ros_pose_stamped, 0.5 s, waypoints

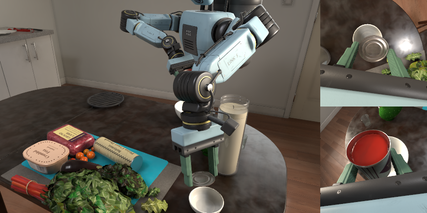R 222 235 158, -7 82 -57, 99 0 -13, 64. L 446 676 104, -1 25 -97, 99 10 1, 62. Camera 704 1031 483, -36 -83 -43, -92 40 0
right_pose: {position: {x: 0.2224, y: 0.2353, z: 0.1581}, orientation: {x: -0.649, y: -0.606, z: -0.284, w: 0.363}}
right_gripper: {position: 0.0638}
left_pose: {position: {x: 0.4464, y: 0.6765, z: 0.1040}, orientation: {x: -0.665, y: -0.736, z: -0.089, w: 0.089}}
left_gripper: {position: 0.0616}

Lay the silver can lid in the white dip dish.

right_pose: {position: {x: 0.1903, y: 0.2415, z: 0.1360}, orientation: {x: -0.631, y: -0.626, z: -0.267, w: 0.371}}
right_gripper: {position: 0.0540}
left_pose: {position: {x: 0.4333, y: 0.6873, z: 0.1003}, orientation: {x: -0.652, y: -0.747, z: -0.090, w: 0.096}}
left_gripper: {position: 0.0519}
